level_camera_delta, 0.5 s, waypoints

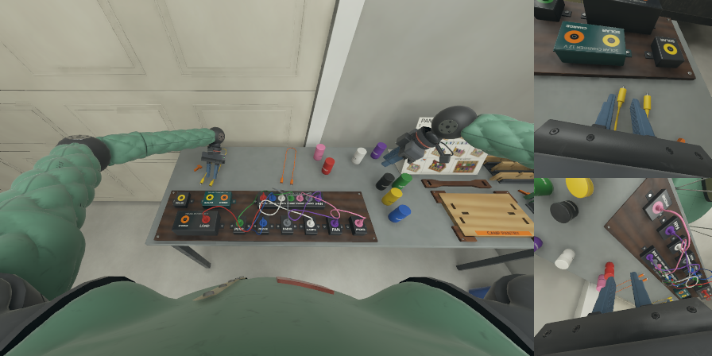R 446 515 447, -30 94 17, -51 0 -86, 27. L -294 774 566, -16 70 -69, -97 0 23, 27. Base. Head 0 54. Camera 816, 0 81 58, 100 0 0

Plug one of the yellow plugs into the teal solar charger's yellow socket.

R500500500500500500500 L497526479500503500500 B500500500 E500500
